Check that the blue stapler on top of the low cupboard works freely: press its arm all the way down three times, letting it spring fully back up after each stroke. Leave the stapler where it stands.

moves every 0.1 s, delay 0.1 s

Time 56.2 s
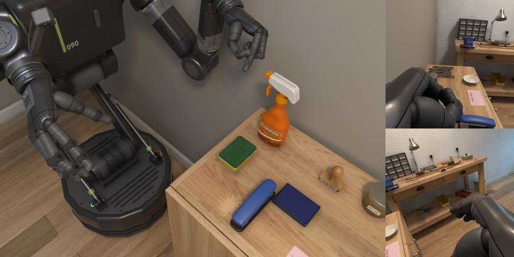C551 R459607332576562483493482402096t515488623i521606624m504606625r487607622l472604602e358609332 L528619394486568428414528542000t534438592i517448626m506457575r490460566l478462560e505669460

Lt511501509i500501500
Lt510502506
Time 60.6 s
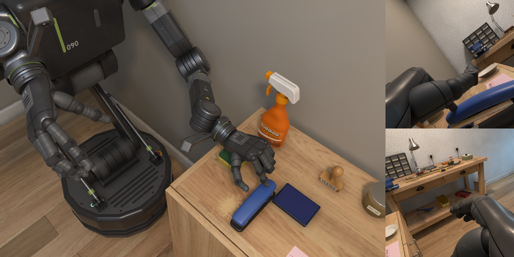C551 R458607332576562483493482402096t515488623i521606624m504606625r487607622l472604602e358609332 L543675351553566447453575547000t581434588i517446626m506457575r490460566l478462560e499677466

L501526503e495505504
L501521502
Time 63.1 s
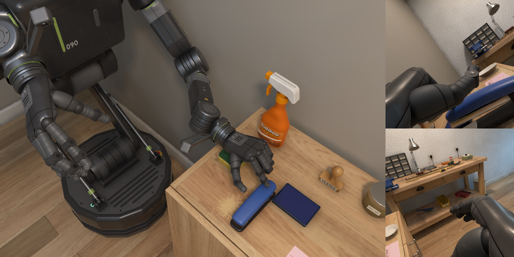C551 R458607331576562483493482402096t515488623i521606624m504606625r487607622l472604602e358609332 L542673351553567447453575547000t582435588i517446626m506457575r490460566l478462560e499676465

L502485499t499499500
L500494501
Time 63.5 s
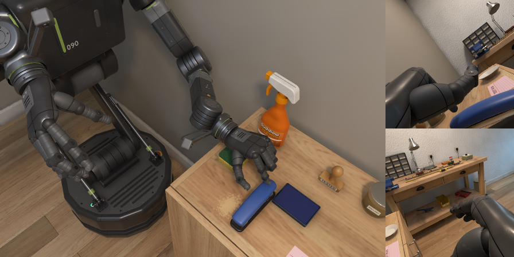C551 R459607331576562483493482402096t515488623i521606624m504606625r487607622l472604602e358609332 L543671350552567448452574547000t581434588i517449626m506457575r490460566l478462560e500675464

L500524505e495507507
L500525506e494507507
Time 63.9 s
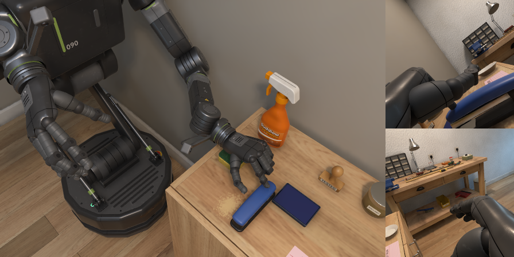C551 R458607332576562483493482402096t515488623i521606624m504606625r487607622l472604602e358609332 L542677351553566447453575546000t582434588i516442627m506457575r490460566l478462560e498677466

hold
hold
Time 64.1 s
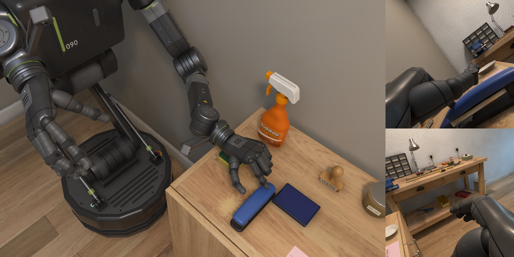C551 R458607332576562483493482402096t515488623i521606624m504606625r487607622l472604602e358609332 L542678352553565446454576546000t582434588i516440628m506457575r490460566l478462560e497678467

hold
L503500498
L503487496
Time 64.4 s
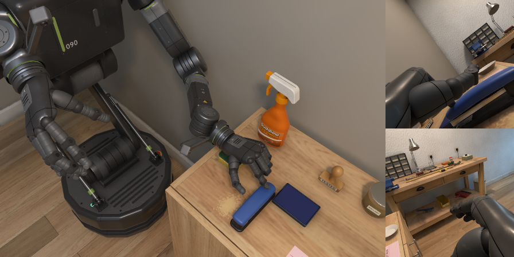C551 R458607332576562483493482402096t515488623i521606624m504606625r487607622l472604602e358609332 L542678352553565446454576546000t582434588i516439628m506457575r490460566l478462560e498678467

L504473495
L503466497
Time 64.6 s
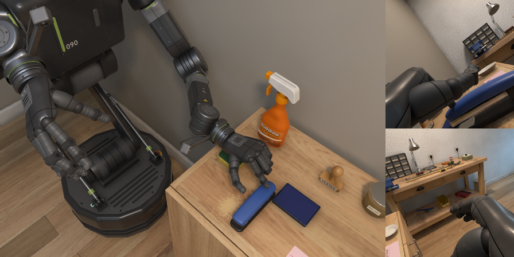C551 R458607332576562483493482402096t515488623i521606624m504606625r487607622l472604602e358609332 L542674351553566447453575547000t582434588i516443627m506457575r490460566l478462560e499676465

L499454502e516485493
L494445506e517484494
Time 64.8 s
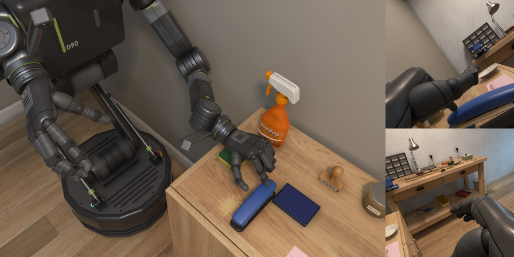C551 R459608331576562483493482402096t515488623i521606624m504606625r487607622l472604602e358609332 L543668350552567448452574547000t582434588i517448626m506457575r490460566l478462560e502674464

L489444511e515485496
L487449514e511488496
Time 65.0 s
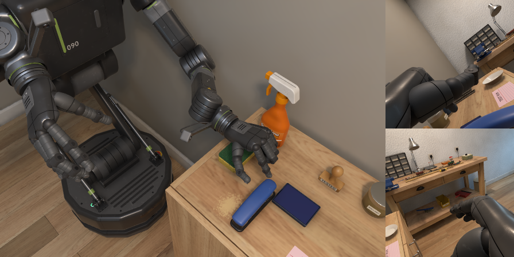C551 R459607331576562483493482402096t515488623i521606624m504606625r487607622l472604602e358609332 L542657351552567448452574547000t582434588i517449626m506457575r490460566l478462560e505671463

L487460516e509491499
L491472515t499500500
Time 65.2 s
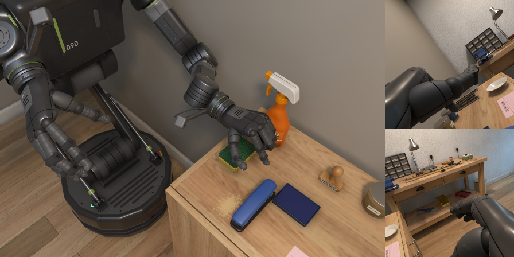C551 R458607331577562483493482402096t515488623i521606624m504606625r487607622l472604602e358609332 L538648354552567447452574547000t582434588i517449626m506457575r490460566l478462560e506669462

L497484511
L504493508
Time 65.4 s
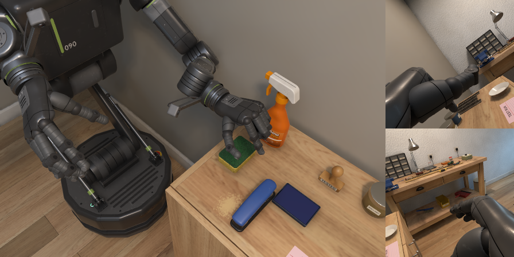C551 R457607331577562483493482402096t515488623i521606624m504606625r487607622l472604602e359609331 L535643356552567447452574547000t582434588i517449626m506457575r490460566l478462560e507668462

hold
hold
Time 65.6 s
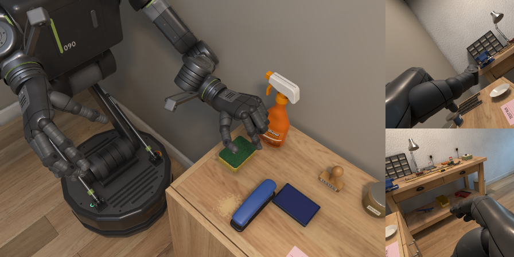C551 R457607331577562483493482402096t515488623i521606624m504606625r487607622l472604602e359609331 L534642356552567447452574547000t581434588i517449626m506457575r490460566l478462560e507668463

Lt499500500
Lt501503502i499498501
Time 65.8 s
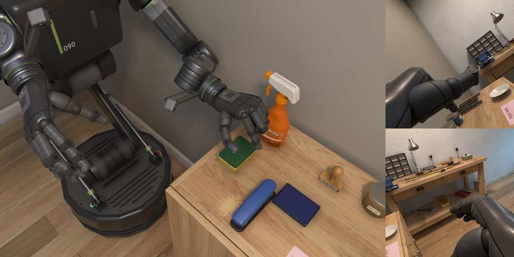C551 R457607331577562483493482402096t515488623i521606624m504606625r487607622l472604602e360609331 L534642356552567447452574547000t581434588i517449626m506457575r490460566l478462560e507668463

L503500502500500500500t498517513i499484503m500499511r500501505l501500501
Lt484541528i500468503m499489531r499498526l501502514
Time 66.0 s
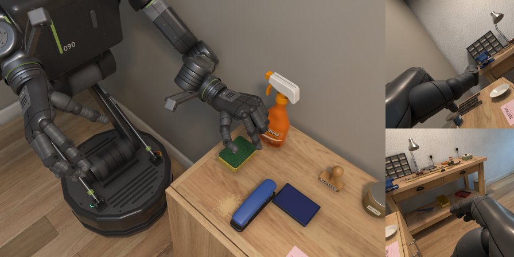C551 R458607331577562483493482402096t515488623i521606624m504606625r487607622l472604602e360609331 L534642356552567447452574547000t581436590i517448626m506457575r490460566l478462560e507668463

Lt455561534i503457501m498460547r498471551l499492537
R502500501 Lt441559522i504462497m498441538r498443550l495460547
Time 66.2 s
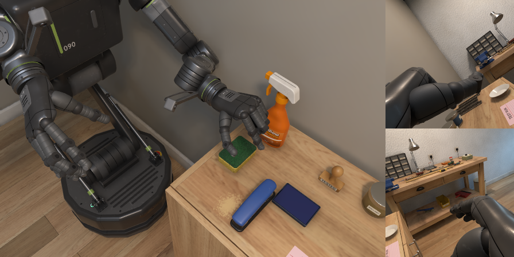C551 R458607332577562483493482402096t515488623i521606624m504606625r487607622l472604602e360609331 L534642356552567447453574548004t574460609i516430629m505453596r489461582l479464568e507668463

Lt453540508i504476497m499448519r499442529l493436530
R503499501 L503500501500500500500t476520498i503484496m500476503r499458505l497446508e495502495
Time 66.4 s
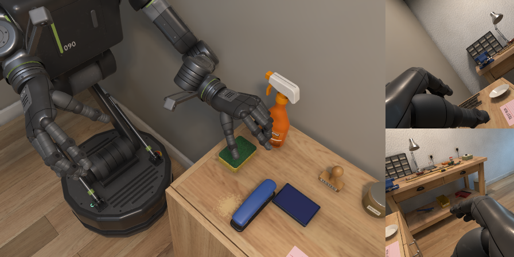C551 R458607332577562483493482402096t515488623i521606624m504606625r487607622l472604602e360609331 L534642356552567447453574548076t534500626i519406627m504412625r488423622l474442606e507668462

Lt490508498m500490499l500473495e491505494
Lt494503499r500491498l501489495e488507493
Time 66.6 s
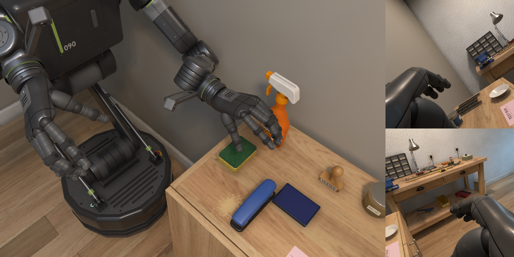C551 R458607332576562483493482402096t515488623i521606624m504606625r487607622l472604602e360609331 L535642356552567447453574548096t521510624i521397625m504398626r488399622l471403606e506669462

L498499499500500500500l500493496
R494499498 L494497498r500498500
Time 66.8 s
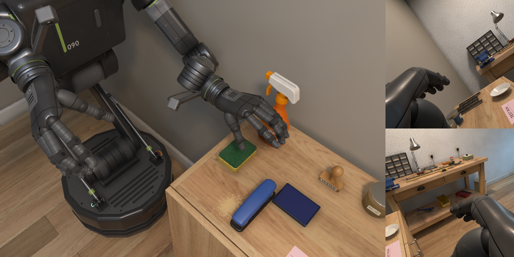C551 R460607332576563483493482402096t515488623i521606624m504606625r487607622l472604602e358609332 L536643357551567447452574547096t517512623i521394624m504394625r488394621l473400604e504670461

R495499499 Lt499500500
hold
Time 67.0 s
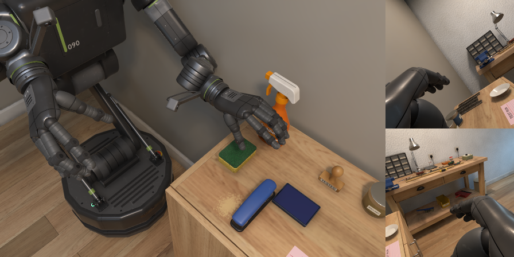C551 R458607331576562483493482402096t515488623i521606624m504606625r487607622l472604602e357609332 L534642356551567447452574548096t516512623i521394624m504394625r488393621l472398604e504670460

hold
R502498503 L502499502
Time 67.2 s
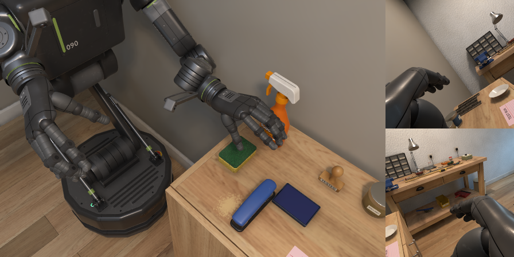C551 R458607331576562483493482402096t515488623i521606624m504606625r487607622l472604602e357609332 L534642355552567447452574548096t515512623i521394624m504394625r488393622l473398604e504670460

R502498503 L501499502
hold
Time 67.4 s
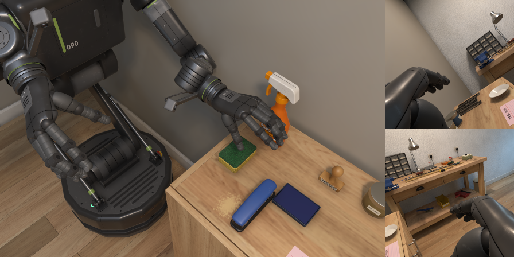C551 R458607331576562483493482402096t515488623i521606624m504606625r487607622l472604602e358609332 L534642356551567447452574548096t515512623i521394624m504394625r487393622l473398604e504670460

hold
hold
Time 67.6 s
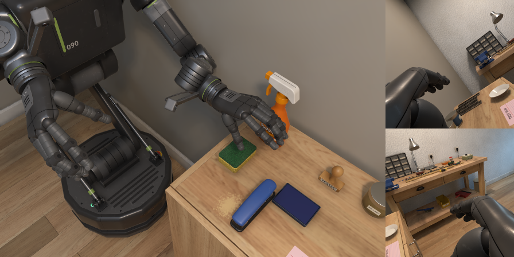C551 R459607331576562483493482402096t515488623i521606624m504606625r487607622l472604602e358609332 L534642356552567447452574548096t515512623i521394624m504394625r487393622l473398604e504670460

hold
hold
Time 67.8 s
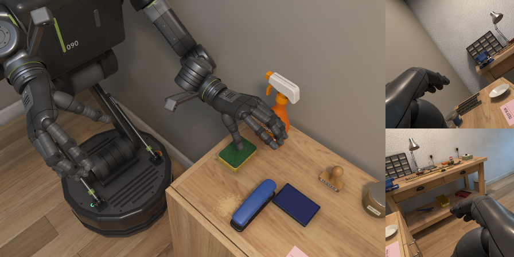C551 R458607331576562483493482402096t515488623i521606624m504606625r487607622l472604602e358609332 L534642356552567447452574548096t515512623i521394624m504394625r487393622l473398604e504670460

hold
hold
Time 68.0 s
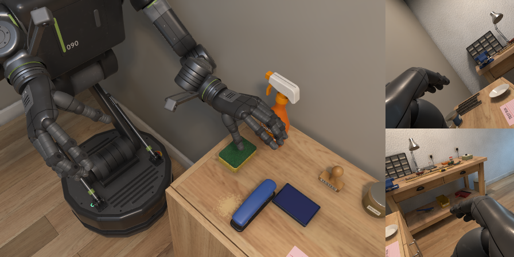C551 R459607331576562483493482402096t515488623i521606624m504606625r487607622l472604602e358609332 L534642356552567447452574548096t515512623i521394624m504394625r487393622l473398604e504670460

hold
hold
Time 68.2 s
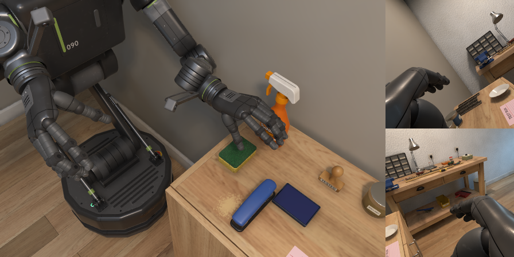C551 R459607331576562483493482402096t515488623i521606624m504606625r487607622l472604602e358609332 L534642356552567447452574548096t515512623i521394624m504394625r487393622l473398604e504670460

done
